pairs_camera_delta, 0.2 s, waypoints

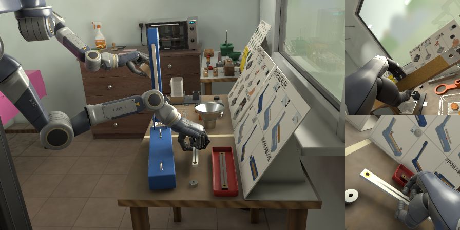R 80 125 1093, 16 92 36, 99 -12 -12, 6, tips 18 32 106, 18 61 108, 6 44 66, -10 41 58, -22 41 53. L -109 -197 1409, 72 54 44, -63 77 7, 27, tips 15 -26 124, 23 -67 125, 6 -68 125, -10 -43 56, -22 -42 51. Base. Camera 554, -7 -93 -37

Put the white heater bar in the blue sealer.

R: position x=-4 y=-43 z=-17 rotation rx=-0.1 ry=+0.0 rz=+0.1 grip=-4 thumb thumb_x=+0 thumb_y=+2 thumb_z=-1 index index_x=+1 index_y=-4 index_z=-2 middle middle_x=+0 middle_y=+0 middle_z=+1 ring ring_x=+0 ring_y=+0 ring_z=+0 little little_x=+1 little_y=-1 little_z=+0 | L: position x=+0 y=+0 z=+0 grip=-15 thumb thumb_x=+2 thumb_y=-18 thumb_z=-5 index index_x=+0 index_y=+10 index_z=-3 middle middle_x=+0 middle_y=+7 middle_z=-2 ring ring_x=+0 ring_y=+0 ring_z=+0 little little_x=+1 little_y=+1 little_z=+1 | base forward=+0 left=+0 turn_left=+0.0
